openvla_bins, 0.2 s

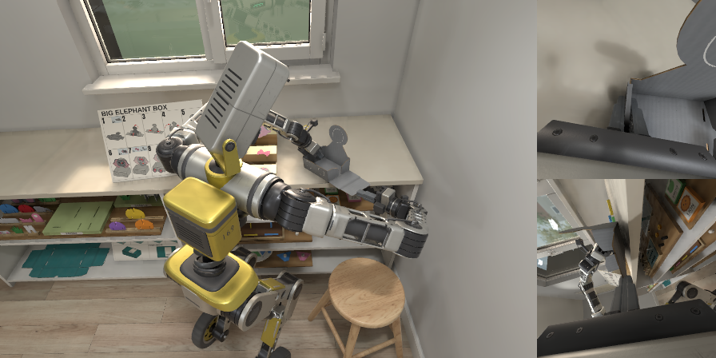R 345 53 1245, -71 -33 61, 13 80 59, 0. L 220 -104 1439, 58 39 71, 50 51 -70, 8. Base. Camera 923, -5 -74 -67

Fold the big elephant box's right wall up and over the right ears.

128 128 128 131 146 141 0 128 128 128 128 128 128 0 128 128 128
